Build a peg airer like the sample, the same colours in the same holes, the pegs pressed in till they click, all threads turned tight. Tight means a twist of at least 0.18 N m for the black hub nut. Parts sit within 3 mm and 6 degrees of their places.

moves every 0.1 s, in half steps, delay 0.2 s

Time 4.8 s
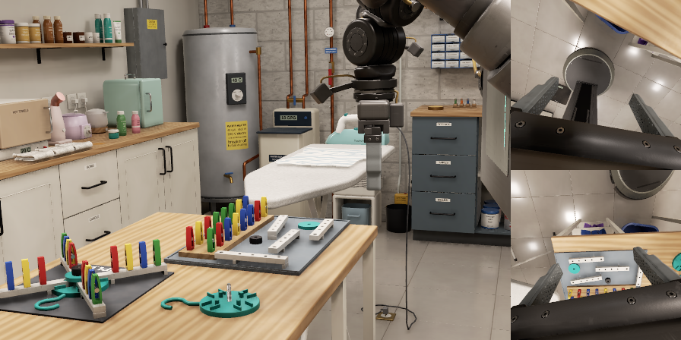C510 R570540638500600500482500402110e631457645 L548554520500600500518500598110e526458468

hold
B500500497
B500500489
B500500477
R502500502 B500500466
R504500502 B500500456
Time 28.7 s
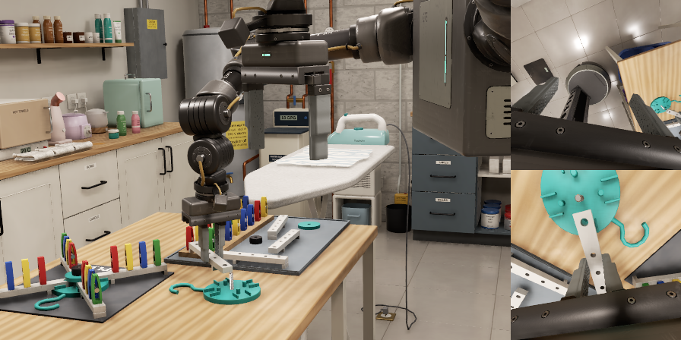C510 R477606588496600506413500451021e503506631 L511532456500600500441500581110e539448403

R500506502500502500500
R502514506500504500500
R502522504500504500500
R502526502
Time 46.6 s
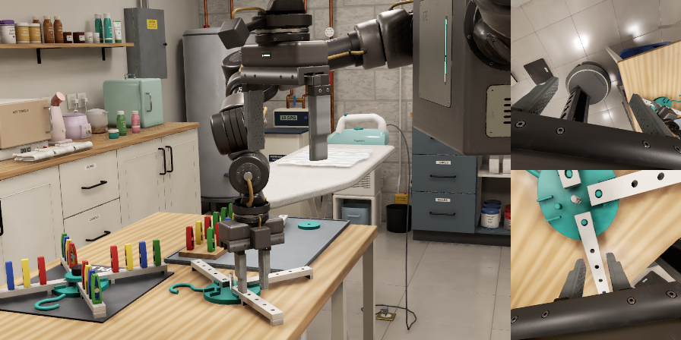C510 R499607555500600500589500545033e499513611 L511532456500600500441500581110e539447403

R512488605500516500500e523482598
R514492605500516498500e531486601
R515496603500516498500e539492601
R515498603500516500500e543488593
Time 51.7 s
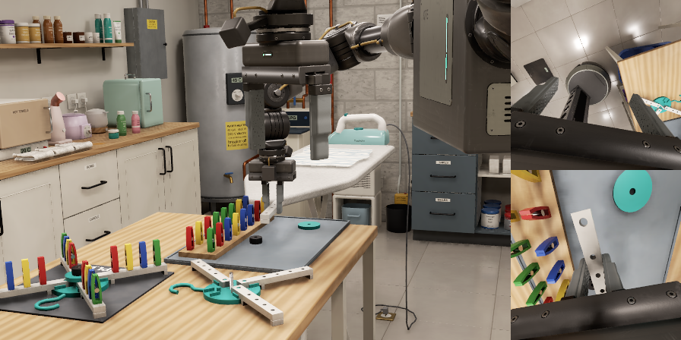C510 R509601667500600500597500475021e559501687 L511532456500600500441500581110e538447403

R461488397498524500500
R461492397498524500500
R461496397498524502500
R461496399498524502500
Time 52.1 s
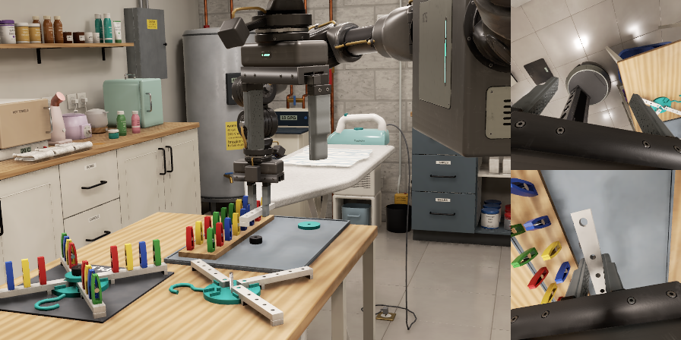C510 R499598642499600499590500457021e541501678 L511532456500600500441500581110e539448403

R461496397496524502500
R461498397496522502500e429508435
R462500395498522502500e429508429
R461500397498524502500e431510423
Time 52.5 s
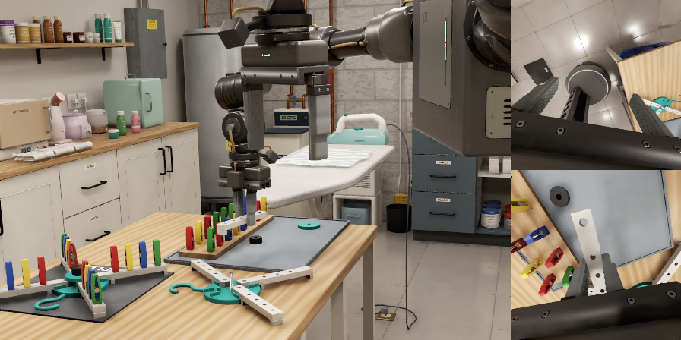C510 R491597620498600497581500442021e526503666 L511532456500600500441500581110e539447403

R461502397498524500500e438512421
R459500397498524502500e442510418
R461504397498524502500e444512410
R461506399498522502500
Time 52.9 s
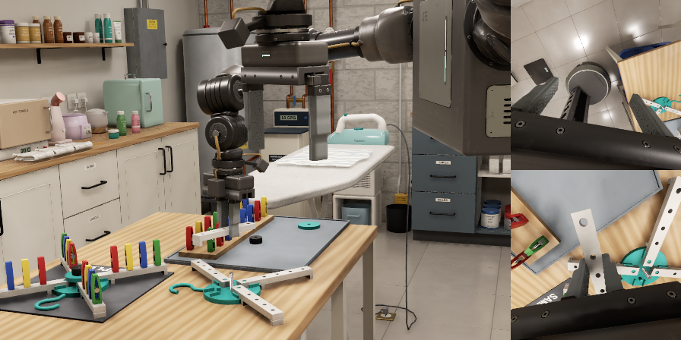C510 R483598598497600497570500428021e512505649 L511532456500600500441500581110e539447403

R461508399498522502500
R461510399500522502500
R461518399500522502500
R465524405498520504500
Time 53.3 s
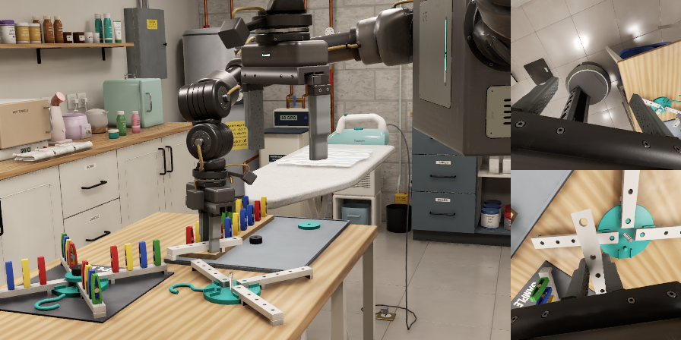C510 R475600576496600497557500418021e503509629 L511532456500600500441500581110e539447403

R473536428498512504500
R481540455500504502500
R491528479
R498510494
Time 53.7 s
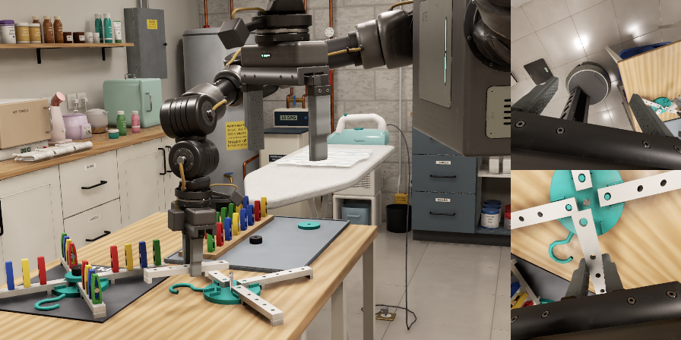C510 R469606561494600497549500413021e500513614 L511532456500600500441500581110e539447403

hold
R500500502
hold
hold
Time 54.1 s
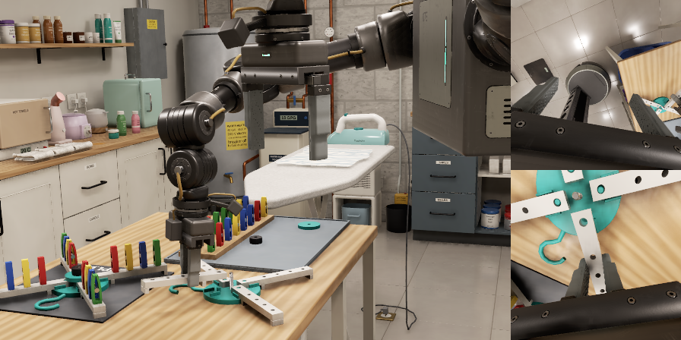C510 R468608559494600497549500413021e500516610 L511532456500600500441500581110e539447403

R500506502500502500500
R500512504
R500520502500502500500
R500526500e501510490
R500524500
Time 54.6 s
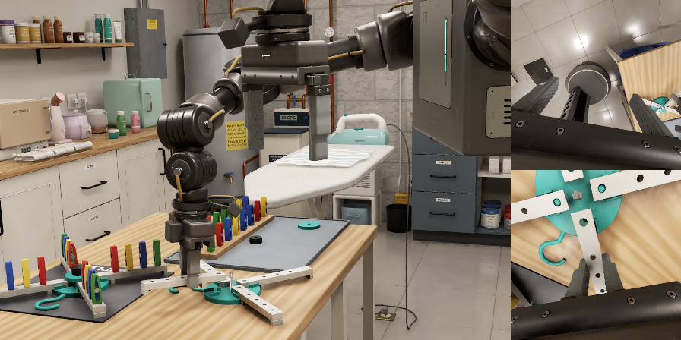C510 R468610559494600497548500412021e500517610 L511532456500600500441500581110e539447403

R498518500500500500500
R500518500504500494500
R502516502507500488500
R502508500505500490500
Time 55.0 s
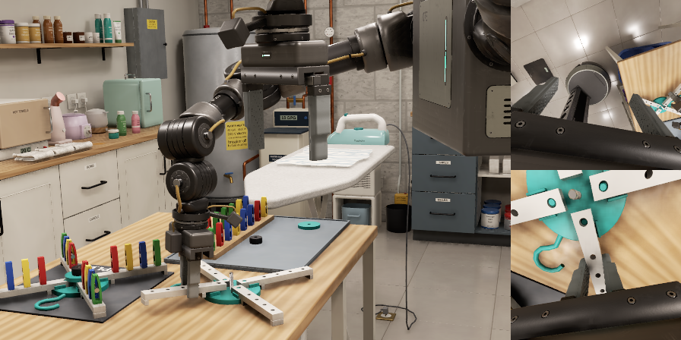C510 R468615559494600497547500412021e500519607 L511532456500600500441500581110e539447403

hold
hold
hold
R500500502500500500512
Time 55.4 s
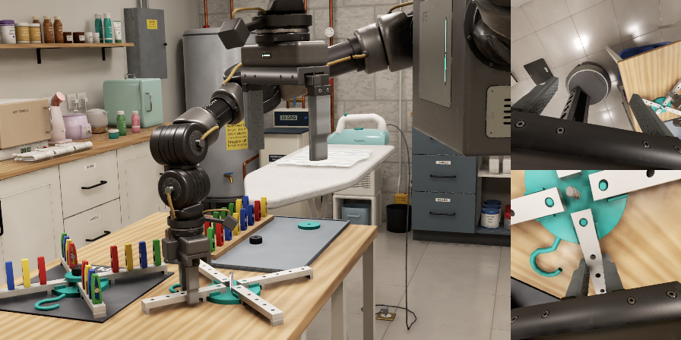C510 R468617559500600500547500412021e500520603 L511532456500600500441500581110e539447403

hold
hold
hold
R500496500
